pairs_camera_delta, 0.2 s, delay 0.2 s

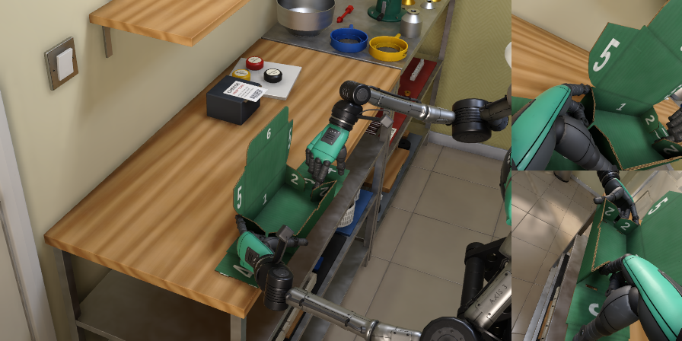R 171 28 1653, -2 80 60, -64 45 -63, 70, tips 15 -12 123, 15 103 124, 7 44 74, -10 40 67, -22 39 60. L 30 132 1497, 40 -23 88, 90 29 -33, 96, tips 23 34 111, 23 -123 115, 6 -44 74, -9 -40 65, -19 -38 57. Base. Camera 1863, 2 -81 -59

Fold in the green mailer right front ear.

R: position x=-2 y=+1 z=+2 rotation rx=-0.1 ry=+0.1 rz=-0.2 grip=+3 thumb thumb_x=+0 thumb_y=+0 thumb_z=+0 index index_x=+1 index_y=+5 index_z=-2 middle middle_x=+0 middle_y=+0 middle_z=+1 ring ring_x=+0 ring_y=+0 ring_z=+0 little little_x=+0 little_y=+0 little_z=+0 | L: position x=+2 y=+12 z=+12 rotation rx=+0.6 ry=+1.9 rz=-1.1 grip=-8 thumb thumb_x=+2 thumb_y=-3 thumb_z=+2 index index_x=+0 index_y=+9 index_z=+5 middle middle_x=+0 middle_y=+0 middle_z=+0 ring ring_x=-1 ring_y=-1 ring_z=+1 little little_x=-2 little_y=-1 little_z=+3 | base forward=+0 left=+0 turn_left=+0.0
